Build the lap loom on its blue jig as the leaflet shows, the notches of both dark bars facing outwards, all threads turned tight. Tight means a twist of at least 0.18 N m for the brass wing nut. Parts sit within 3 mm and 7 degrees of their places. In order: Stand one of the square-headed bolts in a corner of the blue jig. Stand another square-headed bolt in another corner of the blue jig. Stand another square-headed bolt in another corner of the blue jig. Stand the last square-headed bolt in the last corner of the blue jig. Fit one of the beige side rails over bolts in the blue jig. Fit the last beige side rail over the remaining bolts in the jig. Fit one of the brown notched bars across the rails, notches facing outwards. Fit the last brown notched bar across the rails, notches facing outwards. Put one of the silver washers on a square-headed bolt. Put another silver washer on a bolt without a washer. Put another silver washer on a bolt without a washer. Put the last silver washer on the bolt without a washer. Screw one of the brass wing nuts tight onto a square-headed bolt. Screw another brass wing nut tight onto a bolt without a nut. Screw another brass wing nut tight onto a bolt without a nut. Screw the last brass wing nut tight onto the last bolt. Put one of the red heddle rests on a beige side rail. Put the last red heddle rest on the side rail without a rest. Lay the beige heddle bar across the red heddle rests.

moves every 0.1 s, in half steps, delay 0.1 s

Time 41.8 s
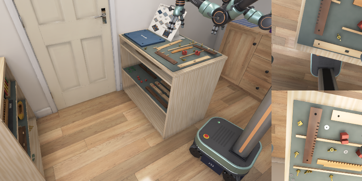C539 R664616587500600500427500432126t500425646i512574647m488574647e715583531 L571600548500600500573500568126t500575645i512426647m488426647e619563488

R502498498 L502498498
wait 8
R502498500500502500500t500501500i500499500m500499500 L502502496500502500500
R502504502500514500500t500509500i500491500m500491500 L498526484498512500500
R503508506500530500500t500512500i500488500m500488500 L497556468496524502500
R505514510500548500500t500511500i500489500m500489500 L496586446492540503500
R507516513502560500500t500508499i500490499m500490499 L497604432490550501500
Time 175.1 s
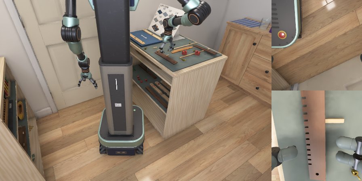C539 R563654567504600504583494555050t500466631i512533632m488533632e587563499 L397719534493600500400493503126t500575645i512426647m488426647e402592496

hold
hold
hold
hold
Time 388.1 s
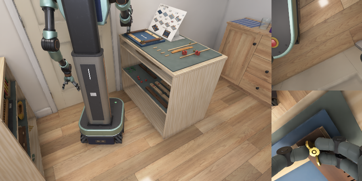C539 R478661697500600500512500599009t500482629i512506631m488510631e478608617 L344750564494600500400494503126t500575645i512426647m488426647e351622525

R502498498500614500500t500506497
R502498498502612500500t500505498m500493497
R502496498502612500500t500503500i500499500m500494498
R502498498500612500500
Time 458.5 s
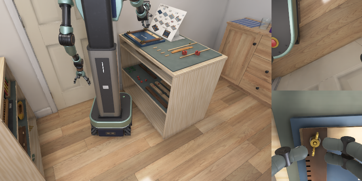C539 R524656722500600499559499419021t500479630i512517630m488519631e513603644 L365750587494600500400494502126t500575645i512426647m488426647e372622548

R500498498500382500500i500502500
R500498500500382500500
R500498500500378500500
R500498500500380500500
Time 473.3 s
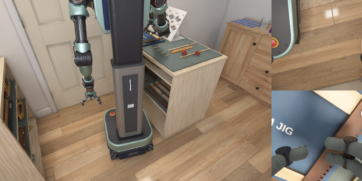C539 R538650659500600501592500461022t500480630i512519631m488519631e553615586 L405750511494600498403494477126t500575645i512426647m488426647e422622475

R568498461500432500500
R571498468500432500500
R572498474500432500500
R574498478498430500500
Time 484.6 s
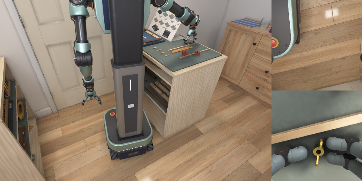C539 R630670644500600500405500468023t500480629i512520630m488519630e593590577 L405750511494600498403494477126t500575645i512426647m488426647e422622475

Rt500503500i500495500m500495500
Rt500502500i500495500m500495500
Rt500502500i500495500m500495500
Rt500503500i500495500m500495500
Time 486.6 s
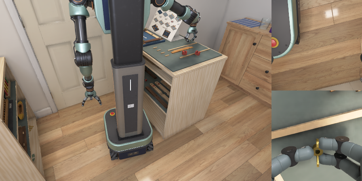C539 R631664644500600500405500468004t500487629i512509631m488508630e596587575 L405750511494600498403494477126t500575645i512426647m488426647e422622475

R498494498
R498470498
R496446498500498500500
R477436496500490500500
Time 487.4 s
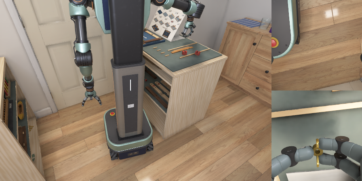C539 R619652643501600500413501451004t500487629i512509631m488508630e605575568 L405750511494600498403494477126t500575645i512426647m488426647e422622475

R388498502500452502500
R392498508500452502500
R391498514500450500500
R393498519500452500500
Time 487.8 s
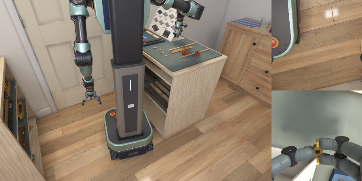C539 R596652645500600500434500425004t500487629i512509631m488508630e604577567 L405750511494600498403494477126t500575645i512426647m488426647e422622475

R390498526500450500500
R393496532500452500500
R395498535500452500500
R399500537500454500500
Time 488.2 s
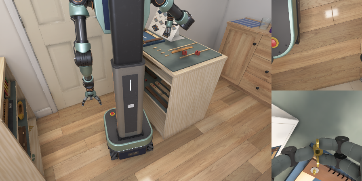C539 R575652651500600500464500407004t500487629i512509631m488508630e592596571 L405750511494600498403494477126t500575645i512426647m488426647e422622475

R409502536500458500500
R433512529500468500500
R458522519500480500500t500505499i500495497m500495497
R479520508500490500500
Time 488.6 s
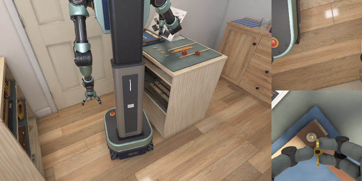C539 R558654658500600500490500400004t500487629i512509631m488508630e573608580 L405750511494600498403494477126t500575645i512426647m488426647e422622475

R494508503
hold
hold
hold
hold
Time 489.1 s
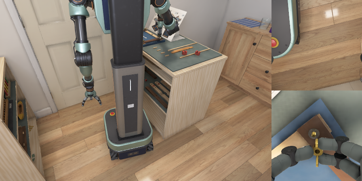C539 R557656659500600500493500400004t500487630i512509630m488508630e569610582 L405750511494600498403494477126t500575645i512426647m488426647e422622475

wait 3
R502498498502500500500t500506496
R508500499504500502500
R510502499504500504500
R512502501504500504500
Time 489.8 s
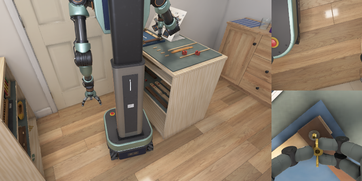C539 R558656659499600502493501400004t500487629i512509630m488508630e570610581 L405750511494600498403494477126t500575645i512426647m488426647e422622475

R510504499504500504500
R510502501506500501500
R510502499506500501500
R510502501506500503500
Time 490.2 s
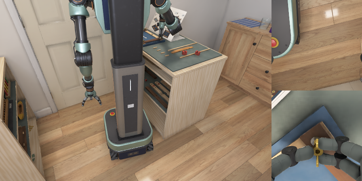C539 R560657660497600505493505400004t500488629i512509630m488508630e574609579 L405750511494600498403494477126t500575645i512426647m488426647e422622475

R506502499
R500502500
R496502498
R494502499
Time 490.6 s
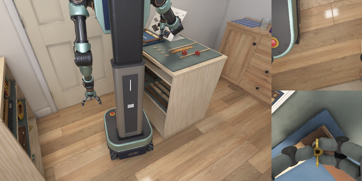C539 R561658660496600507492507401004t500488629i512509630m488508630e576608578 L405750511494600498403494477126t500575645i512426647m488426647e422622475

hold
R496500498
R498500498
R498502498
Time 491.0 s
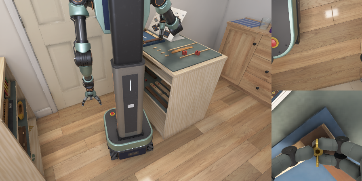C539 R560659660496600507492507401004t500488629i512509630m488508630e575609578 L405750511494600498403494477126t500575645i512426647m488426647e422622475

R498502498
R498502498498500498500
R500502498496500496500
R500502498494500497500
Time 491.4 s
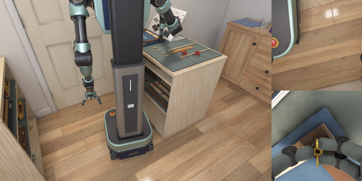C539 R560660660497600506492506400004t500488629i512509630m488508630e574609578 L405750511494600498403494477126t500575645i512426647m488426647e422622475

R500502498491500495500
R500502500491500495500
hold
R500500498498500498500
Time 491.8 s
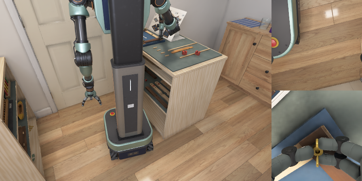C539 R560661660500600500493500400004t500488629i512509630m488508630e570610581 L405750511494600498403494477126t500575645i512426647m488426647e422622475

hold
hold
R500498498500544500500
R500498498500586500500
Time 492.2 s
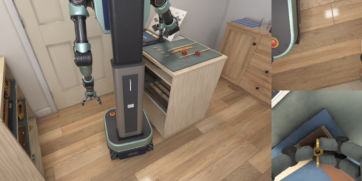C539 R560661660500600500491500400004t500488629i512509630m488508630e570610581 L405750511494600498403494477126t500575645i512426647m488426647e422622475

R500498498500610500500
R500498498500612500500
R500498498500612500500t500503499i500497498m500496498
R500498498500612500500
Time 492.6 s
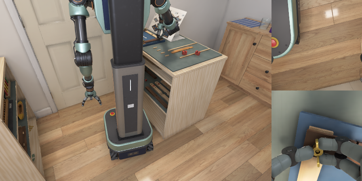C539 R560661660500600500425500434004t500488629i512509630m488509630e570610581 L405750511494600498403494477126t500575645i512426647m488426647e422622475

R500498496500612498500
R500498496500612498500
R500498498500612500500
R500498498500612500500
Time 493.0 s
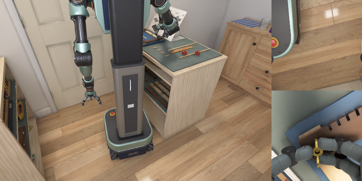C539 R561661660500600500400500505005t500487630i512509630m488509630e570610581 L405750511494600498403494477126t500575645i512426647m488426647e422622475

R500498498500612500500
R500498496500614500500
R500498496502614500500
R500498498500614500500
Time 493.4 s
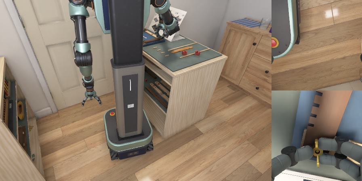C539 R561661659500600499434500575005t500487630i512509630m488509630e570610581 L405750511494600498403494477126t500575645i512426647m488426647e422622475

R500498498500610500500
R498498498500612500500
R498498498500610500500
R498498498500612500500
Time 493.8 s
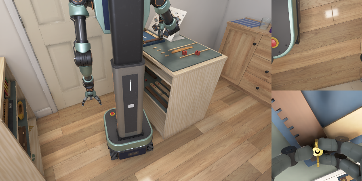C539 R560661659500600500505500600005t500487630i512509630m488509630e570610581 L405750511494600498403494477126t500575645i512426647m488426647e422622475

R500498498500612500500
R498498498502614500500
R498498498500614500500
R500498498500610500500
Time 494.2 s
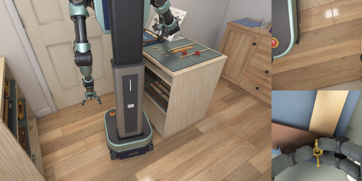C539 R560661659500600500574500567005t500487630i512509630m488509630e570610581 L405750511494600498403494477126t500575645i512426647m488426647e422622475

R500498498500612500500
R500498498500612498500
R498498498500612498500
R498498498500610500500
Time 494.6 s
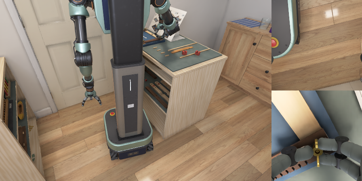C539 R560661660500600500600500495005t500487630i512509630m488509630e570610581 L405750511494600498403494477126t500575645i512426647m488426647e422622475

R500498498502610500500
R500498498500612500500
R500498498500614500500
R500498498500606500500t500504498i500498500
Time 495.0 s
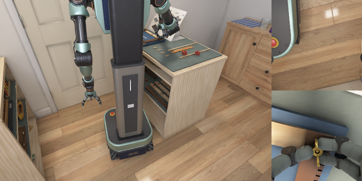C539 R560661660500600500567500426005t500487630i512509630m488509630e570610581 L405750511494600498403494477126t500575645i512426647m488426647e422622475

R500498498500568500500
hold
hold
hold
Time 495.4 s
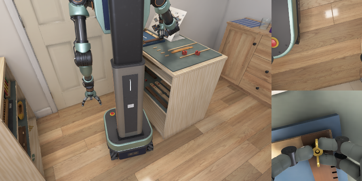C539 R560661660500600500533500406005t500487630i512509631m488509630e570610581 L405750511494600498403494477126t500575645i512426647m488426647e422622475

R498496498500498498500t500502499i500499499m500498499
R498496498502494498500t500500501i500499500m500499500
R500492498502490500500t500498500i500502500m500502500
R500488496500488500500t500497500i500503500m500503500
R500478498500480500500t500496499i500504499m500504499
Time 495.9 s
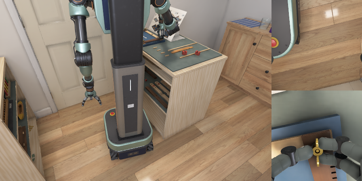C539 R560661660500600500537500407007t500486630i512510631m488510631e570610581 L405750511494600498403494477126t500575645i512426647m488426647e422622475

R500472498500464500500t500493500i500509500m500509500
R502474498500434500500t500495500
R502482498500404500500
R502490500500388500500
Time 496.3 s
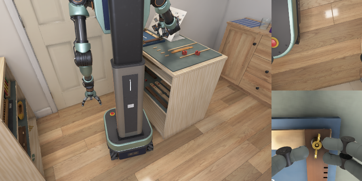C539 R560656660500600500560500420020t500480630i512517631m488517631e571609582 L405750511494600498403494477126t500575645i512426647m488426647e422622475

R500494500500380500500
R498498498500380500500
R498498498500378500500
R498498498500378500500
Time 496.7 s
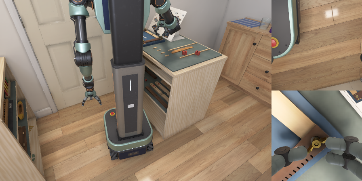C539 R560655660500600500599500488023t500479630i512519631m488519631e571609582 L405750511494600498403494477126t500575645i512426647m488426647e422622475

R498498498500378500500
R498498498500378500500
R498498498500380500500
R498496498500382500500
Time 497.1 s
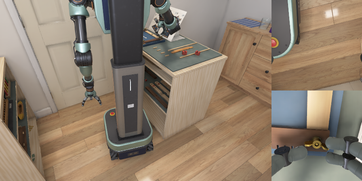C539 R560655660500600500573500568023t500479630i512519631m488519631e571609582 L405750511494600498403494477126t500575645i512426647m488426647e422622475

R500498498500380502500
R500498498500380502500
R500498496500378500500
R498496496500380500500
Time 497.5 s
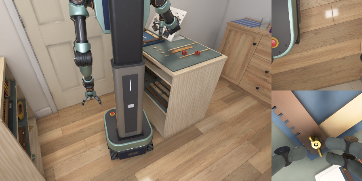C539 R560656660499600500498500600023t500479630i512519631m488519631e571609582 L405750511494600498403494477126t500575645i512426647m488426647e422622475

R498496496500380500500
R498498496500380500500
R500498496500380500500
R500498496500380500500
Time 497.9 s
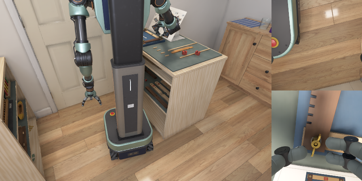C539 R560655660500600499423500564023t500479630i512519631m488519631e571609582 L405750511494600498403494477126t500575645i512426647m488426647e422622475

R502498498500380500500
R500498498500380500500
R500498498500378500500
R500496498500380500500
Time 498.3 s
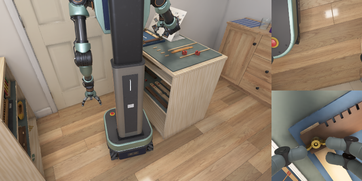C539 R560655659500600499401500485023t500479630i512519631m488519631e571609582 L405750511494600498403494477126t500575645i512426647m488426647e422622475

R502498496500378500500
R502498498502378500500
R502500498502384500500
R502508498500400500500
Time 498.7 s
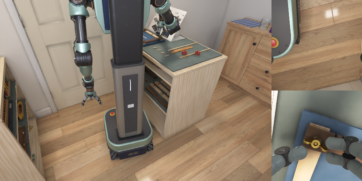C539 R560655659501600500446500416023t500479630i512519631m488519631e571609582 L405750511494600498403494477126t500575645i512426647m488426647e422622475

R500518498500424500500
R498522498500454500500
R500520498500480500500
R500514498
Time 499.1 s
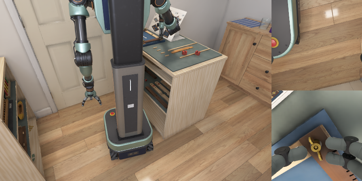C539 R560659659501600500499500400023t500479630i512519631m488519631e571610581 L405750511494600498403494477126t500575645i512426647m488426647e422622475

R500506498
R498500498
hold
hold
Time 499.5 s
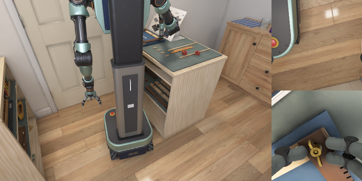C539 R560661659500600500501500400023t500479630i512519631m488519631e570610581 L405750511494600498403494477126t500575645i512426647m488426647e422622475

hold
R500496498500502500500t500507500i500495500m500495500
hold
R500498500500506500500i500495500m500495500
R500498498500510500500t500501500i500494500m500495500
R500498498500518500500t500498500i500494500m500495500
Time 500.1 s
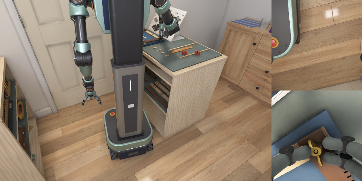C539 R560661659500600500499500400013t500485630i512515631m488515631e570610581 L405750511494600498403494477126t500575645i512426647m488426647e422622475

R500498496502532500500i500494500m500499500
R498498498502562500500i500494499
R498498498500590500500i500494499
R498498500500606500500t500503499i500499499m500497499
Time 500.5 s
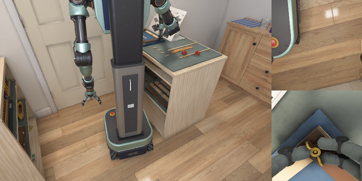C539 R560661659500600500475500403011t500483630i512509631m488514631e570610581 L405750511494600498403494477126t500575645i512426647m488426647e422622475

R498498500500608500500t500505497i500499498m500495497
R498498500500610500500t500507496i500498498m500493497
R498498498500610500500m500493497
R498498498500610500500t500505498
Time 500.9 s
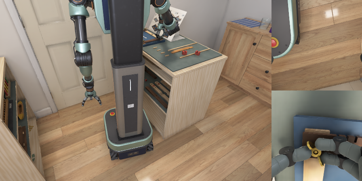C539 R560661659500600500415500447007t500485629i512506629m488513631e570610581 L405750511494600498403494477126t500575645i512426647m488426647e422622475

R498496500500610500500t500504499m500495498
R498496500500610500500
R498498500500608500500
R498498500500610500500
